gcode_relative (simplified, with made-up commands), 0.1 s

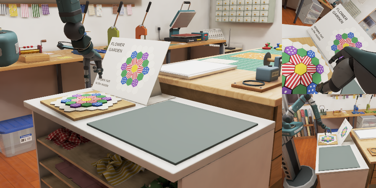R 446 314 130, 3 1 -100, 79 62 3, 47, tips 15 4 124, 15 89 126, 7 44 74. Base. Camera 137 -961 399, 36 90 -25, 92 -38 -1

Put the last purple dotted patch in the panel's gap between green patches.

G91 G1 X13.7 Y0.4 Z9.3 A0.0 B0.5 C-1.0 S46.8
